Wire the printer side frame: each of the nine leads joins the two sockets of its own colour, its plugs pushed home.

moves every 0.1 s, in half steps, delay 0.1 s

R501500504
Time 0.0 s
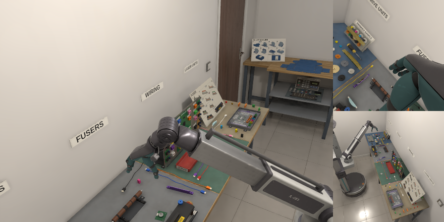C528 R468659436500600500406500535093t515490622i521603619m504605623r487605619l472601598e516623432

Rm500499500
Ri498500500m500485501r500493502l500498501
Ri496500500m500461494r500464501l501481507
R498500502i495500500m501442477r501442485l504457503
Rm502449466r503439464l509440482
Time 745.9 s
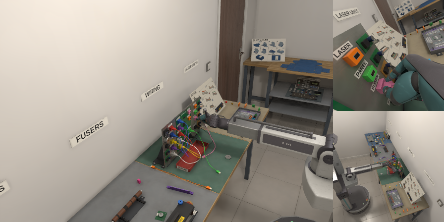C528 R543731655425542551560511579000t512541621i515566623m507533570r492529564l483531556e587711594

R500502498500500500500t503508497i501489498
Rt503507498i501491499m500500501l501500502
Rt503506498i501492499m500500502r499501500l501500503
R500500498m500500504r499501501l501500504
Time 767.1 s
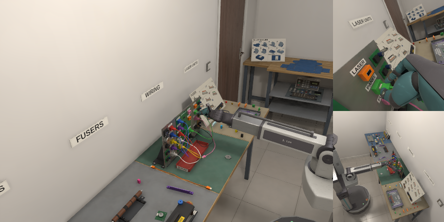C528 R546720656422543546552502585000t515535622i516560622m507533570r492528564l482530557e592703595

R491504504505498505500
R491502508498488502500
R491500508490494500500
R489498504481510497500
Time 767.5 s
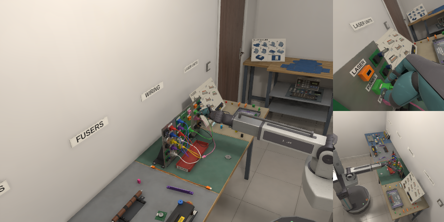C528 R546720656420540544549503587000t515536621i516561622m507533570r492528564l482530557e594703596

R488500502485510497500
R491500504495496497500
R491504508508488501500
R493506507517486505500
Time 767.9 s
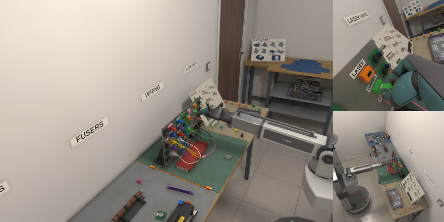C528 R545719656421544543551508586000t514536621i516561622m507533570r492528564l482530557e593701597

R491506504509496506500
R488504500494512503500
R488500500492512499500
R489500504497500496500
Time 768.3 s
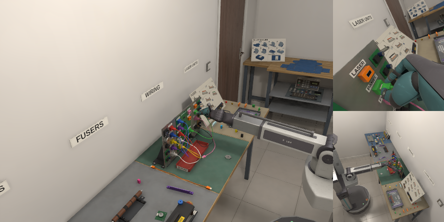C528 R545720656421541545552507585000t514536621i516561622m507533570r492528564l482530557e592702596

R491502506501494496500
hold
R491502504
hold
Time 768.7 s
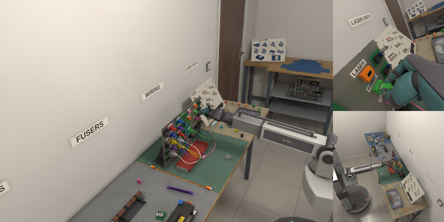C528 R545719656421542544551506586000t514536621i516561622m507533570r492528564l482530557e593702596

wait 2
R488504500505512503500
R486504499507522507500
R486502502503508506500
R489502506496492501500
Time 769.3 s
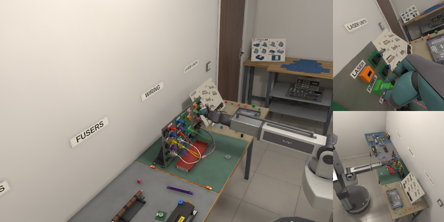C528 R545719656423538551557506582000t514536621i516561622m507533570r492528564l482530557e589704594

R491500506489500498500
R489500504485514497500
R489500504489506496500
R491502506498492498500
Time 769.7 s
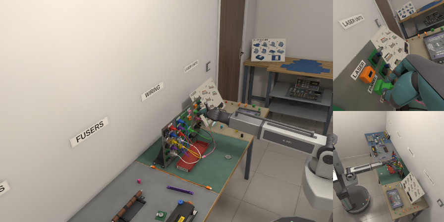C528 R544719656425544550560511579000t514536621i516561622m507533570r492528564l482530557e587700595

R493504507509486504500
R495506505516488507500
R492504501505502505500
R490502500492516501500
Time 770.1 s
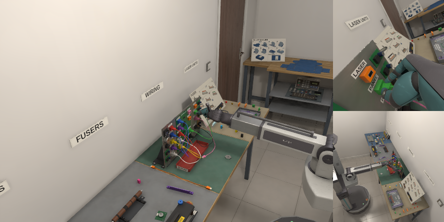C528 R544719656421538548554508584000t514536621i516561622m507533570r492528564l482530557e591703596

R490500502493508497500
R492502503499496496500
R492502503502494498500
R492502503
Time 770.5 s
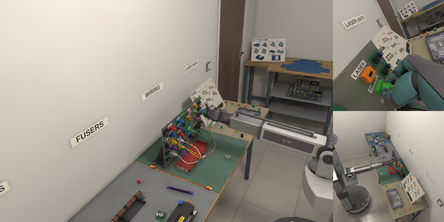C528 R544719656423541549557509581000t514536621i516561622m507533570r492528564l482530557e589702595

hold
hold
R491500504497500496500
R489500504495500495500
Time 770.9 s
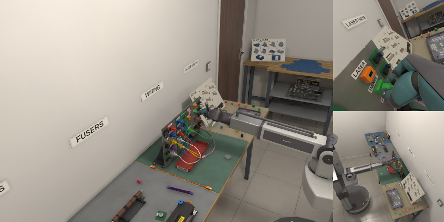C528 R544719656423542549557509582000t514536621i516561622m507533570r492528564l482530557e589702595

R489502506498494498500
R491502508502488502500
R491504506503494504500
R489504504503502504500
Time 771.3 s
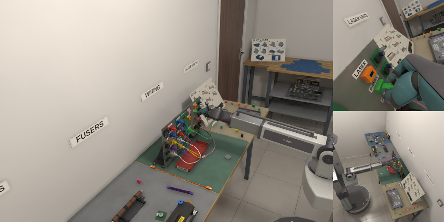C528 R544719657422542545553509584000t514536621i516561622m507533570r492528564l482530557e590701596

hold
hold
hold
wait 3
R494502503t503514495i503483495
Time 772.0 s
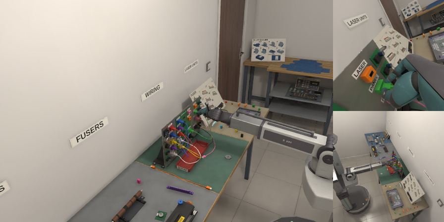C528 R544719657422541547555509583000t514537621i516561622m507533570r492528564l482530557e590702596

R498502500t503510496i502486496
R498502500t502508497i501489497
R498500500t502506498i501490498
R500500500t501505498i501491498m500500501r500501499
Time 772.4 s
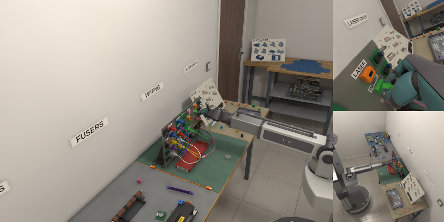C528 R544719656422541547555509583000t514536621i516562622m507533570r492528564l482530557e591702596

Rt501505499i501492499m500500503r500501500l501500503
Rt501504499i501493499m500500504r500501501l501501504
Ri501494499m500500504r500501502l501501504
Rt501504499m500501504r500500502l501500504
Rm500501504r500500502l501500504
